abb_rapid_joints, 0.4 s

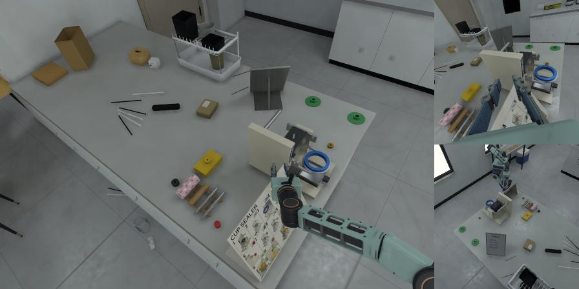R joints 112 48 70 101 61 -49 96, 274 -683 354, 12 -86 -49, -99 -14 0, 33. Torso joints 371. Base. Camera 311 -101 1243, 20 -59 -78, -98 -19 -11
MoveAbsJ [112.0,48.3,69.6,101.5,60.6,-49.3,95.6], vmax, fine, tool0;
g_MoveTo 32.9;
Set_torso [370.6];
Set_base [0.0,0.0,0.0];

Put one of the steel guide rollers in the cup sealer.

MoveAbsJ [111.9,48.3,69.6,101.5,60.6,-49.5,95.6], vmax, fine, tool0;
Set_base [83.4,44.8,-6.1];
